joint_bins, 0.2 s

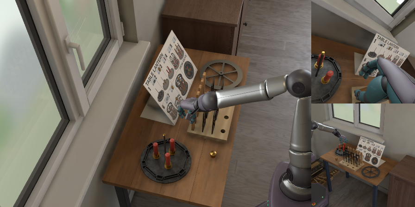R joints 62 30 51 103 -65 31 59, 554 -205 228, 2 -1 -100, 86 -51 2, 36, tips 15 21 124, 24 73 126, 6 73 125, -10 40 66, -21 39 60. Torso joints 594. Base. Camera 315 852 1631, 22 -60 -77, -96 -28 -5

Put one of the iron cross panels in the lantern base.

130 128 129 128 129 127 126 97 128 128 128 128 128 128 128 128 128 128 128 128 128 128 128 128 128 128 128
